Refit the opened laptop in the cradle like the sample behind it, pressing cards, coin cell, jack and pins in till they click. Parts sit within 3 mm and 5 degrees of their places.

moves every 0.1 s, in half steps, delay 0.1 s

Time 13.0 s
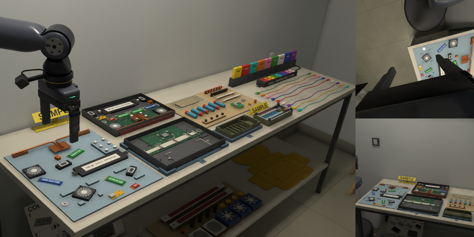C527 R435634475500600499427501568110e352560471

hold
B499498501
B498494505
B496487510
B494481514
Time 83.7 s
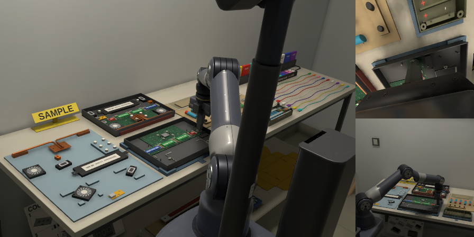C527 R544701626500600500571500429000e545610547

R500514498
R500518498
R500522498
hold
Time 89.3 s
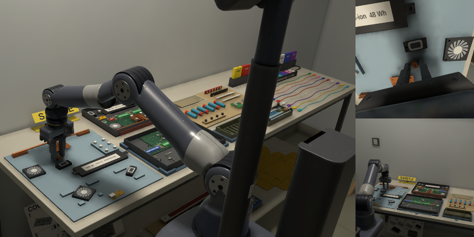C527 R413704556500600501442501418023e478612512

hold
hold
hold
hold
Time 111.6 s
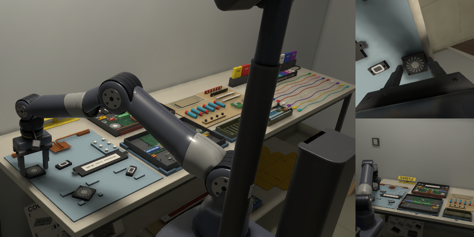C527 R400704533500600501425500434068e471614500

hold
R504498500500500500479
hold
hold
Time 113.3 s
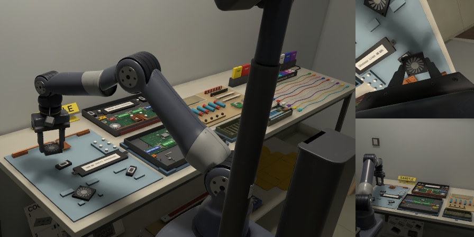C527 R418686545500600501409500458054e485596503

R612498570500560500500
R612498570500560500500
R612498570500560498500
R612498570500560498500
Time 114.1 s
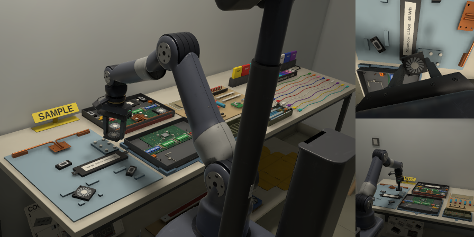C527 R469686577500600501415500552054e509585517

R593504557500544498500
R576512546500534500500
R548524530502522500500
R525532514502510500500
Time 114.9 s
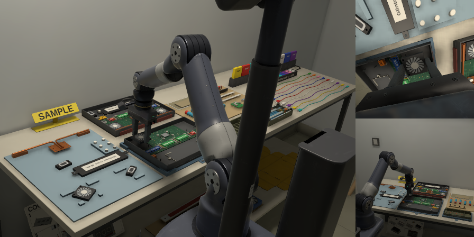C527 R484697587501600500429500570054e515589525

R502508498
R502502498
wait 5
R500498498
hold
hold
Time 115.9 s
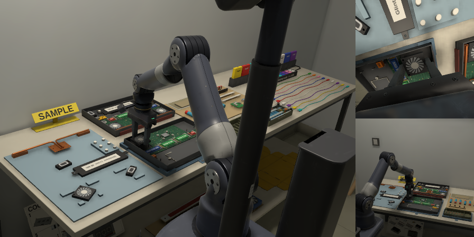C527 R484697587500600501429500570054e515589525

hold
R500502498
R500504498
R502508498
R502508500
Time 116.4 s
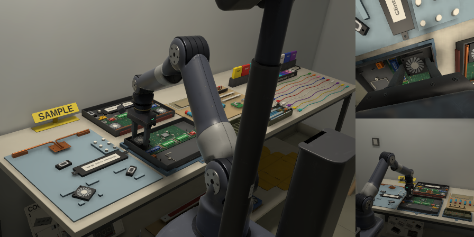C527 R484699586501600500429500570054e515590526

R502508500
R502508500
R502508498
R500508498
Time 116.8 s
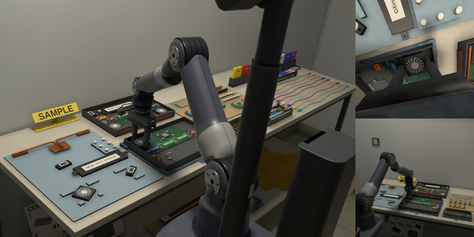C527 R484701586500600500429500570054e514591527

R500508498
R502506498
R502504498
hold
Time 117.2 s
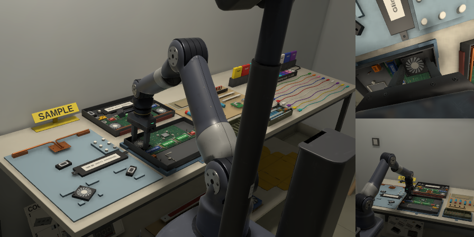C527 R484703586501600500429500570054e514592527

R500500500
hold
hold
R502498498500500500510
R502498498500500500506
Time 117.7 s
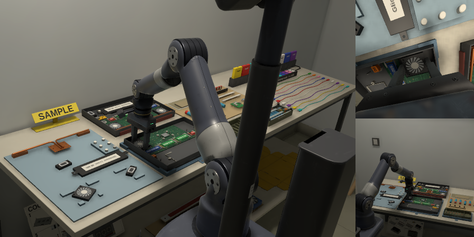C527 R484703586500600500429500570059e514592527

hold
hold
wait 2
R500488500
R500474498
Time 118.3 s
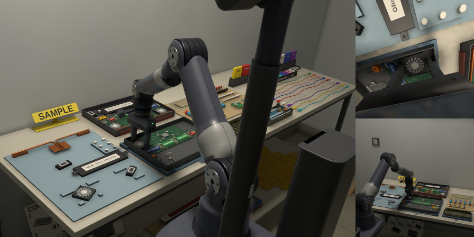C527 R484702587500600500429500570060e514591527

R500452496
R497438488
R485440465500498500500
R471450436500494500507
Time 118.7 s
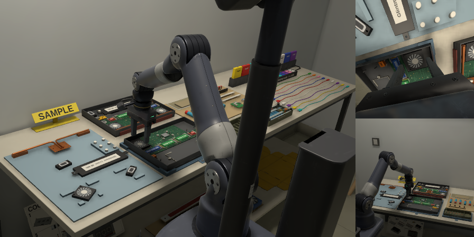C527 R483692585500600501429500570060e516585521

R455470405500488500500
R445488384500482500500
R440496376500476500500
R442498376498472500500
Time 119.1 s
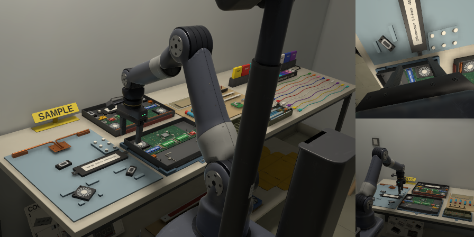C527 R470686560500600501420500560067e512577507

R440500376498470500500
R440500374500468500500
R440498374500470500500
R441498378498474500500
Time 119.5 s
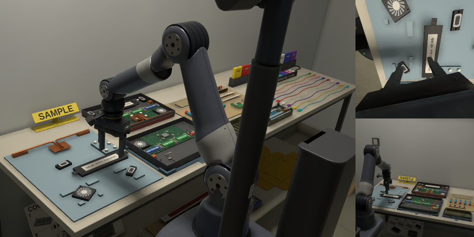C527 R458687536501600501409500542067e508573494

R445502386498480500500
R452508399498486502500
R467520428498492502500
R481534459498496500500
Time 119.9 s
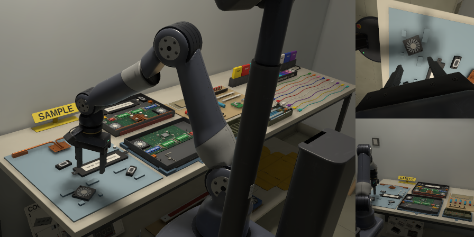C527 R446688512500600501404500529067e503573485

R493538483
R500534496
R502526502
R502518502
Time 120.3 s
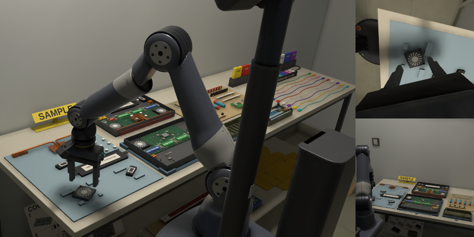C527 R445696509501600500404501528067e498577486

R500508500
R502504500
hold
hold
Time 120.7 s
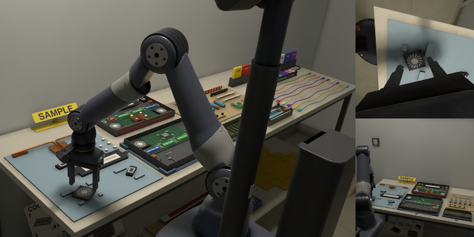C527 R445698509501600500404500528067e497577486

hold
hold
hold
R502498502
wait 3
R502508500502498500500
R502516500
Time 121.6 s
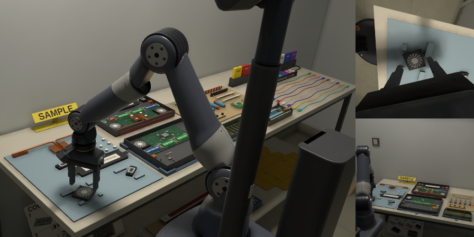C527 R445699509501600501404500528067e497577486

R502522500500498500500
R502524502
R502518502
R502510500
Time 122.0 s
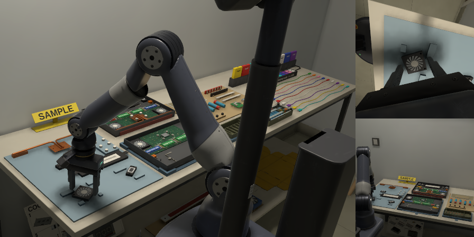C527 R444703509501600501404500527067e494580488

hold
hold
R502498500500500500479
hold
hold
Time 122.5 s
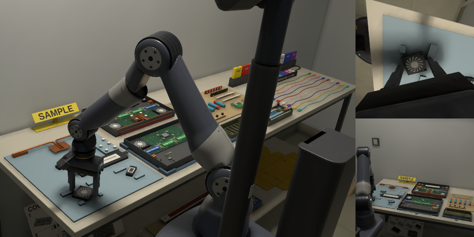C527 R445704509501600501404500527063e494580488

hold
hold
hold
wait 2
R502488500
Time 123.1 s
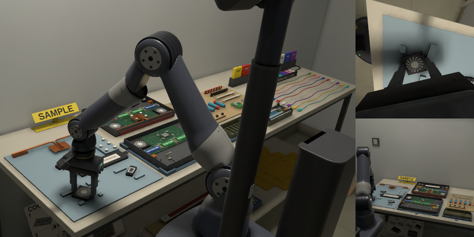C527 R445704509501600501404500527054e494580488

R502476500
R502456502
R504440504500498502500
R515434519500490500500
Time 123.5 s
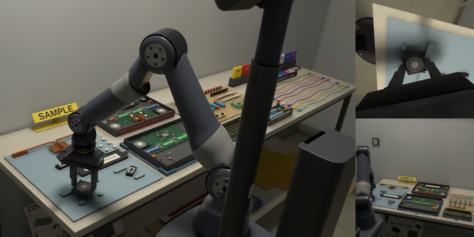C527 R445693510500600501403500525054e499576486

R529440540500478500500
R547460571500462500500
R565482593500448500500
R574494607500438500500
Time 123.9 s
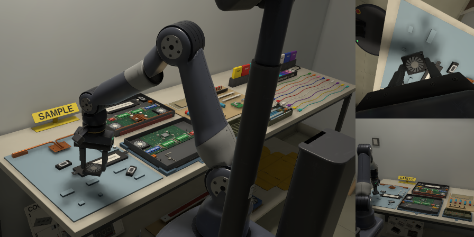C527 R456686526500600501400500494054e508572490

R576498609500434500500
R577500611500432500500
R577500611502430500500
R577500613502430500500
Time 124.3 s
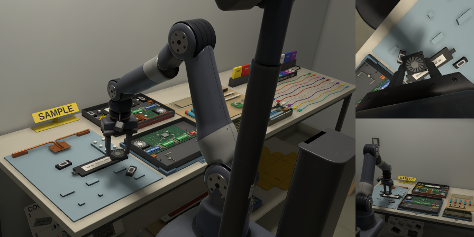C527 R473686550499600500416499445054e515572500

R577500611502430498500
R577500613502430498500
R577500611502432500500
R577500613502430500500
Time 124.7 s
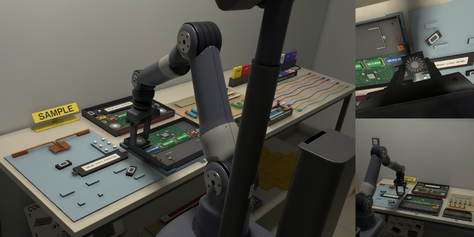C527 R490686575499600500455500411054e521577512

R577498611502430500500
R575500611500432500500
R575500611500430500500
R577500611502430500500
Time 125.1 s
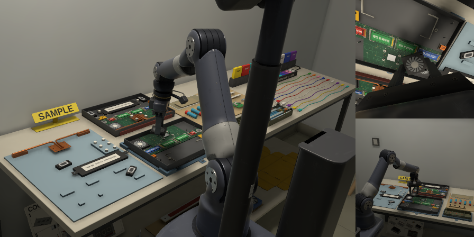C527 R505686596499600499499499400054e527585526

R577498611504430500500
R574500609502432500500
R574500607502432500500
R568502599502440500500
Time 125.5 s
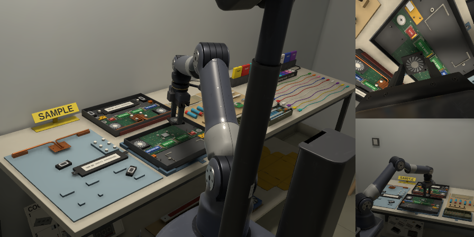C527 R522686620500600499549500413054e534601541

R556504584502450500500
R536516555502466500500
R520526529502482500500
R509530511
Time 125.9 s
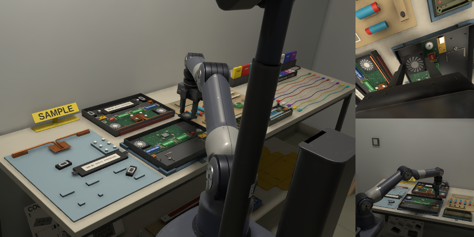C527 R531690633500600499570500429054e538617550

R502528502502498500500
R500522498
R500516498
R500508498
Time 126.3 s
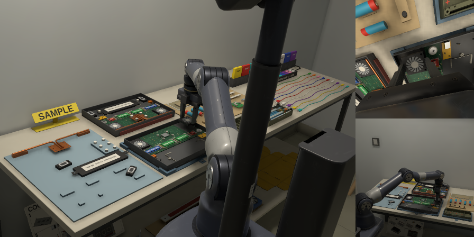C527 R531696634500600500571500430054e538619551

R500502498
hold
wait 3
R500498496
hold
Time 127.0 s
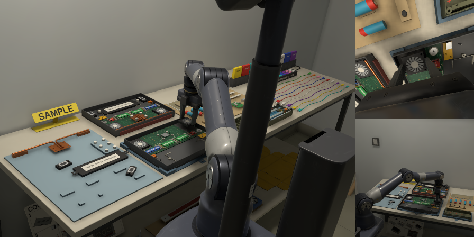C527 R531696633500600500571500430054e538619551

hold
hold
R500500496
R500502496
R500506498
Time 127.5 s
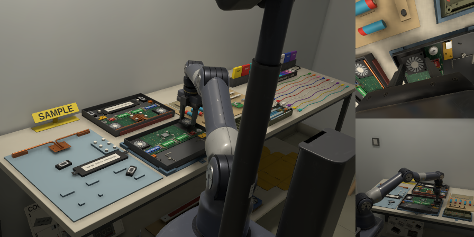C527 R531697633500600500571500430054e538619551

R500508498
R500508498
R500506498
R500506498
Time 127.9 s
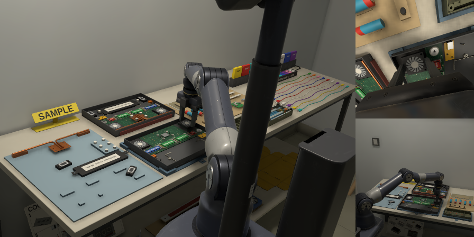C527 R531699633500600500571500430054e538620551

R502506498
R502508498
R502508498
R500504498
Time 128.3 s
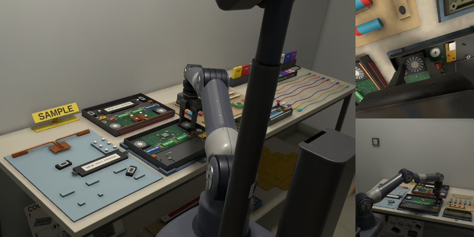C527 R531701633500600500571500430054e538621552

hold
hold
R500498498500500500510
R500498498500500500506
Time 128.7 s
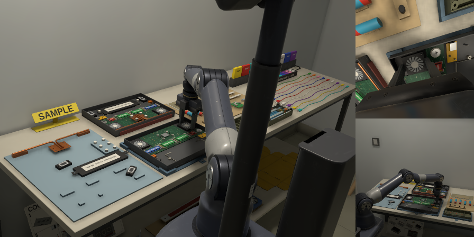C527 R531701633500600500571500430064e538621552

hold
hold
hold
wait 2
R502486498
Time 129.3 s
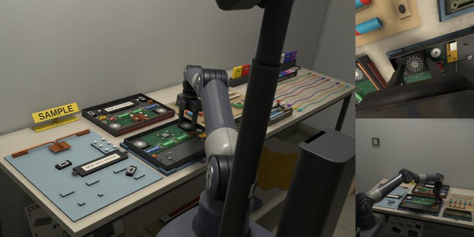C527 R531701633500600500571500430060e538621552

R502472498
R498452494500502500500
R491440485500504500500
R477444456500508500500
